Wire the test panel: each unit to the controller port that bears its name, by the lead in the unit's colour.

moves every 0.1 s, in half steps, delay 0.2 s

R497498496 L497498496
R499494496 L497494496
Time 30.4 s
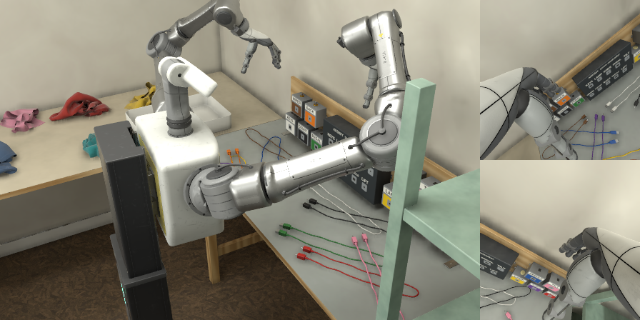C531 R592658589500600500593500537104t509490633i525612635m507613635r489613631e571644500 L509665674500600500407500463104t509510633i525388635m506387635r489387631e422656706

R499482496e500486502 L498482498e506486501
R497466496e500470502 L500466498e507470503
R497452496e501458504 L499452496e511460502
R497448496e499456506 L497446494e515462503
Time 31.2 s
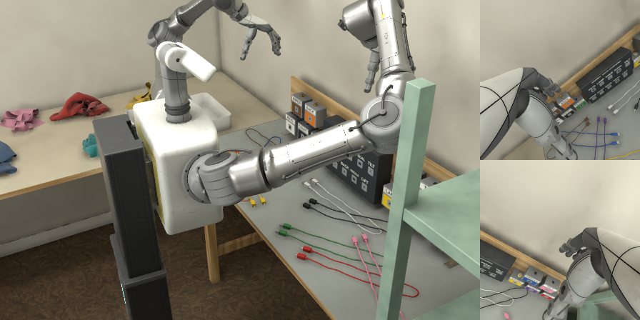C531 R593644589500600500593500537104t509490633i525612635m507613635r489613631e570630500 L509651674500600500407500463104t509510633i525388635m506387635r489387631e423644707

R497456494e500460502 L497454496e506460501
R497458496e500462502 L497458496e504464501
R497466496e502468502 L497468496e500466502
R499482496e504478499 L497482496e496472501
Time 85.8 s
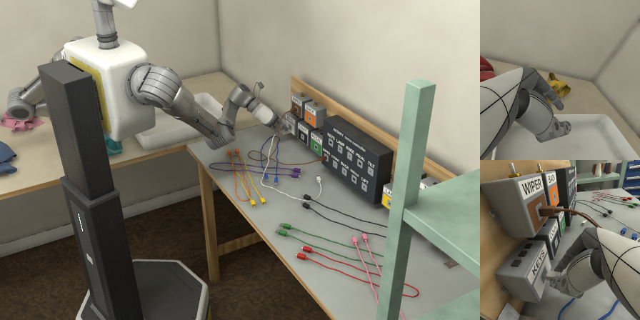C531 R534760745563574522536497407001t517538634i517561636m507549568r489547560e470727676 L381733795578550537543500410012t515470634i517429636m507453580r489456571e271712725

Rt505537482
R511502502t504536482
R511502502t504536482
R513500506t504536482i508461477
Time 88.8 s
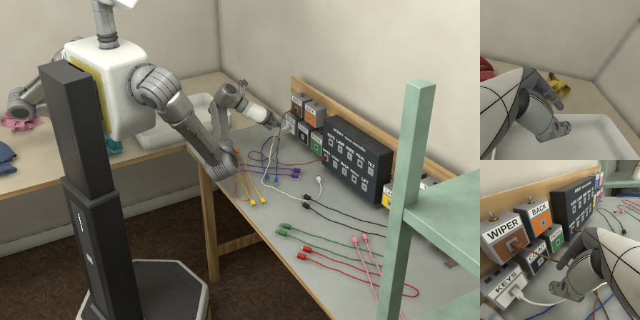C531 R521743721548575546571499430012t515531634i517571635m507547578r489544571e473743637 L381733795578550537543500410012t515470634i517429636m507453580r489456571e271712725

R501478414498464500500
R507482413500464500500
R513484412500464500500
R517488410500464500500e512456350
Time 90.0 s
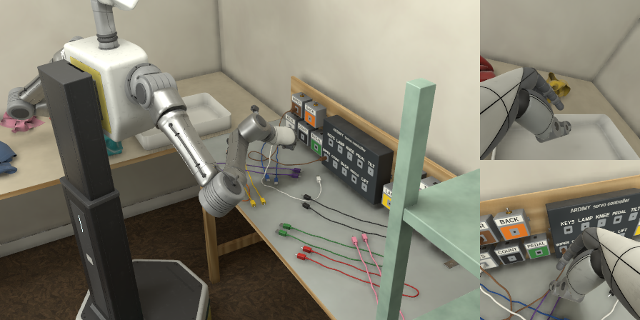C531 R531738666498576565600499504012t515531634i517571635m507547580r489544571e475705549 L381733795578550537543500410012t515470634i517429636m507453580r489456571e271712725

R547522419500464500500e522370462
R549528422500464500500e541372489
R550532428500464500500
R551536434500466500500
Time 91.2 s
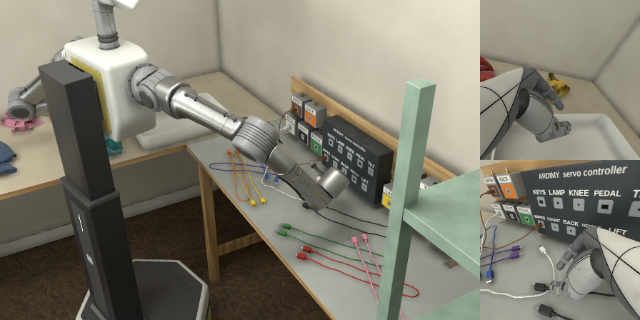C531 R557762628456576548573500568012t515531634i517571635m507547580r489544571e501671558 L382733795578550537543500410012t515470634i517429636m507453580r489456571e271712725

R496498499
hold
hold
hold
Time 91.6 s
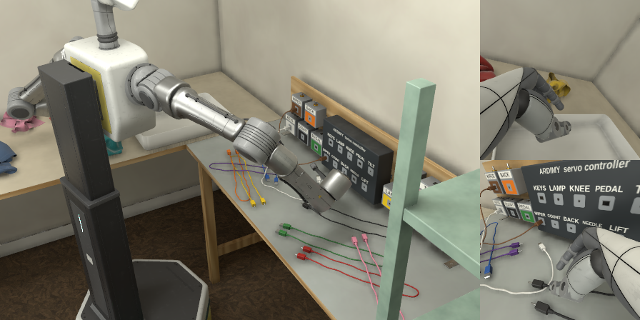C531 R557762628456577547573500569012t515531634i517571635m507547580r489544571e501672558 L381733795578550537543500410012t515470634i517429636m507453580r489456571e271712725

R498496502
R496496503
hold
R498498500
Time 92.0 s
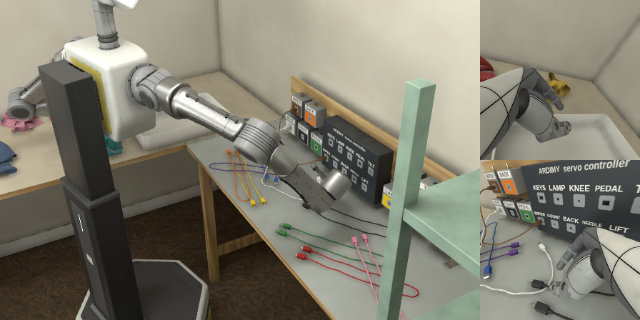C531 R557762628456577547573500569012t515531634i517571635m507547580r489544571e501672558 L381733795578550537543500410012t515470634i517429636m507453580r489456571e271712725

hold
R496500501
R488508510
R477520520500498500500
R470528526500496500500
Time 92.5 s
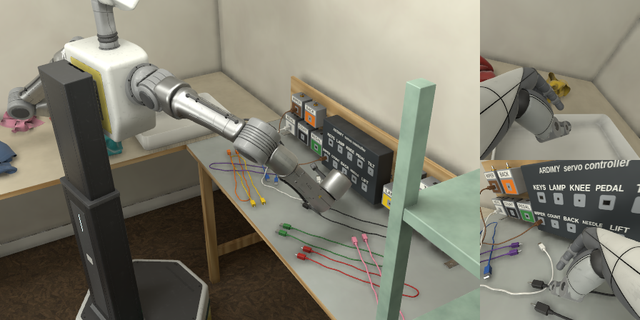C531 R556763629456577547573500569012t515531634i517571635m507547580r489544571e501672558 L381733795578550537543500410012t515470634i517429636m507453580r489456571e271712725

R470534528500496500500
R474532523500496500500
R479528518
R488522510500498498500
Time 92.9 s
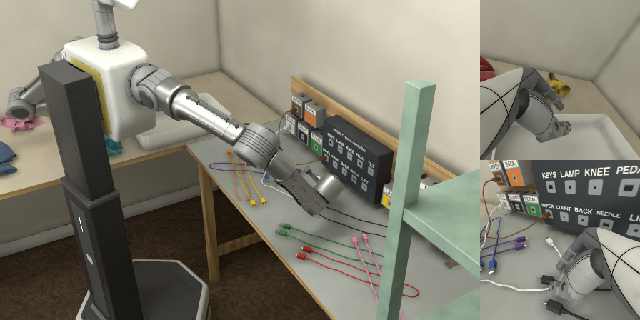C531 R551771635454576546571500571012t515531634i517571635m507547580r489544571e501678560 L381733795578550537543500410012t515470634i517429636m507453580r489456571e271712725

R491516508
R494508503500498500500
hold
hold
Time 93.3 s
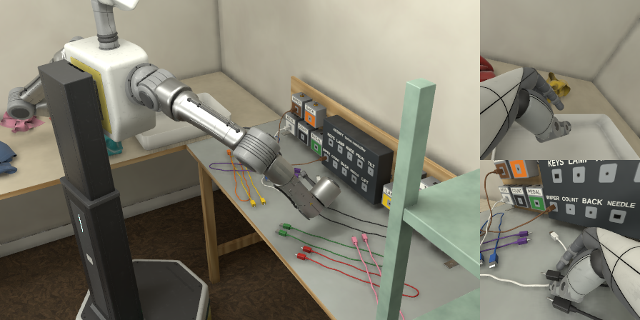C531 R549775636454577545570500572012t515531634i517571635m507547580r489544571e501681561 L381733795578550537543500410012t515470634i517429636m507453580r489456571e271712725

hold
Rt501503500i500496500
hold
Ri500495500
Rt500503501i500495500
Ri500495500
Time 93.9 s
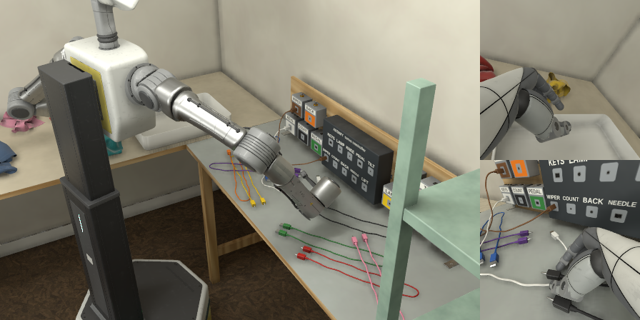C531 R549775636454577545570500572008t516533634i517568635m507547580r489544571e501681561 L381733795578550537543500410012t515470634i517429636m507453580r489456571e271712725

Rt501504500i501495500
Rt501506500
Rt500502499i500498499
Rt502516495i502485494m500500499r500500499
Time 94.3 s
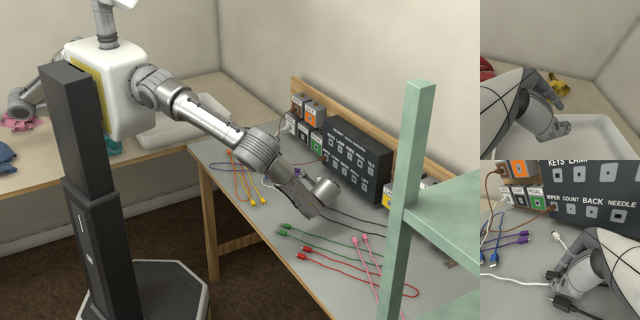C531 R549774636454577545570500572004t516535635i517563636m507547580r489544571e501681561 L381733795578550537543500410012t515470634i517429636m507453580r489456571e271712725

Rt503530488i505471487m500500497r500500497
Rt505540480i508462479
R498496500t505540480m500500497r500500497
R502480498t505539481m500500497r500500497
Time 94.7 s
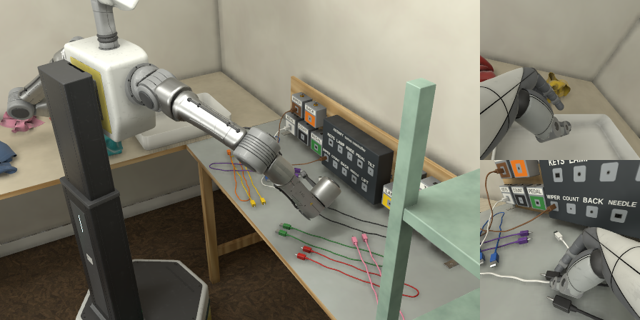C531 R549775636454577545570500572001t516537634i517561635m507547578r489544569e501681561 L381733795578550537543500410012t515470634i517429636m507453580r489456571e271712725

R501458496500502500500t504533485i506468484m500500497r500500497
R491440504502514500500t503525490i505476489m500500497r500500497
R475432517502528500500t502519494i503482493m500500497r500501497
R461436531500536498500t502521493i504479492m500500497r500501497
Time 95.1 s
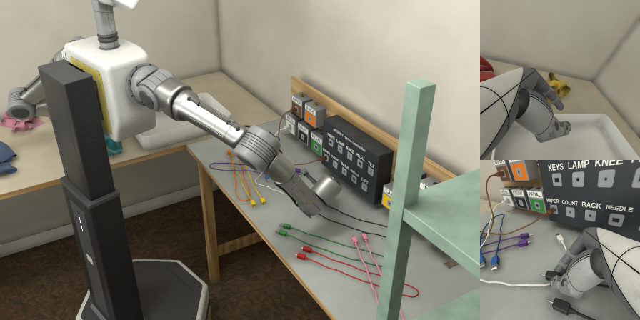C531 R549769636455577546571500570000t516538634i517561636m507547574r489544566e500674557 L382733795578550537543500410012t515470634i517429636m507453580r489456571e271712725

R455444544500538500500t503525490i505476489m500500497r500501497
R452454551500538500500t503529488i504472487m500500497
R454460553500538500500t504532486i505468484m500500497r500501498
R457464554500538500500t504536483i507465481m500501498r500502499
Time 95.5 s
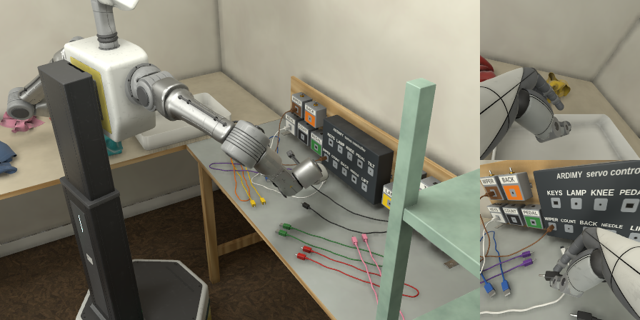C531 R542757644468577556587500550001t516538634i517561636m507547571r489545562e488673546 L381733795578550537543500410012t515470634i517429636m507453580r489456571e271712725

R462468560500540500500t505539480i508463478m500501498e440612496
R466474563500540498500t505539480e453618519
R467478565500540498500t505538481e464620539
R469482564500540500500t505538481e476620557
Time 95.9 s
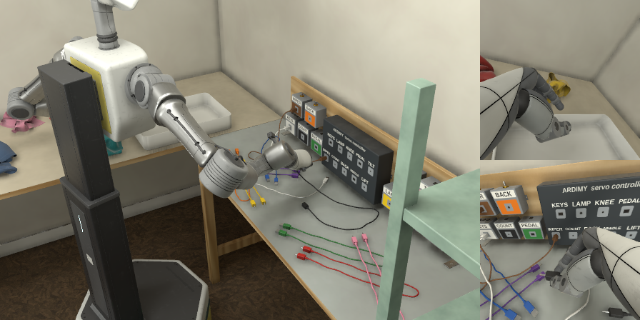C531 R534750656485577562597501523000t516538634i517561636m507548568r489547560e475695544 L381733795578550537543500410012t515470634i517429636m507453580r489456571e271712725

R473486566500538500500t505538481e487616575
R475488567500538500500t505538481e494610592
R479490567500538500500t505538481e501602608
R481494566500538500500t505538481e503592619
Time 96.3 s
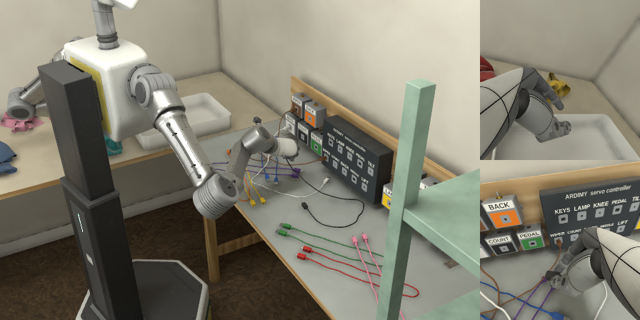C531 R529746670504577564600500494001t516538634i517561636m507548568r489547560e471720559 L381733795578550537543500410012t515470634i517429636m507453580r489456571e271712725

R486498568498538500500t505538481e502582628
R489500567498538500500t505538481e502568636
R491502567498538500500t505538481e502556636
R495504566498540500500t505538481e500544636
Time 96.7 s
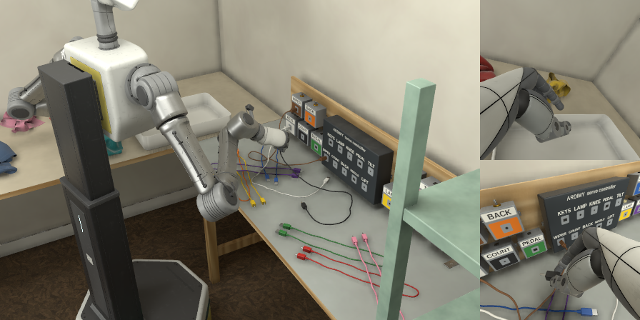C531 R526744684522577560594501465001t516538634i517561636m507548568r489547560e471738585 L381733795578550537543500410012t515470634i517429636m507453580r489456571e271712725

R499506563498540500500t505538481e497532633
R503510562498538500500t505538481e496520625
R507512562500538500500t504533485i506468483r500500499e482518627
R512512557500538500500t503525490i504475489m500501499e467514626
